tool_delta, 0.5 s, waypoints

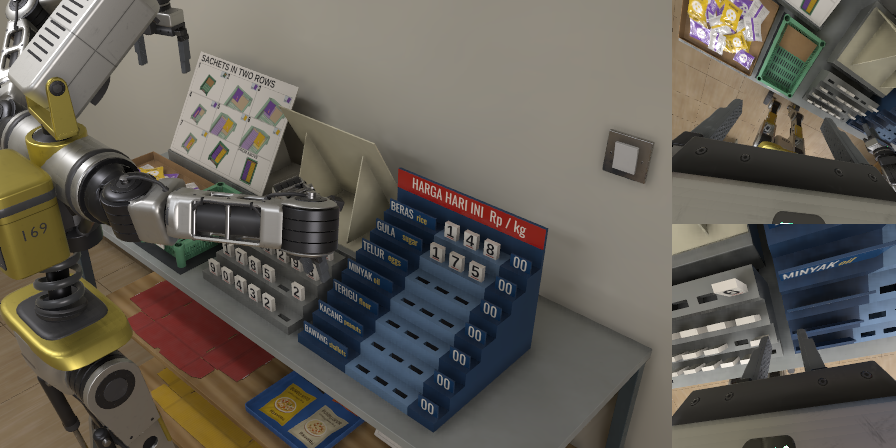R -59 898 1266, 18 96 19, 71 0 -70, 37. L -393 574 1613, 0 100 0, 88 0 -47, 110. Base. Camera 1043, -1 53 85, 100 2 0

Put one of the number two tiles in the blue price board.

R478448530500500501500 L500500499
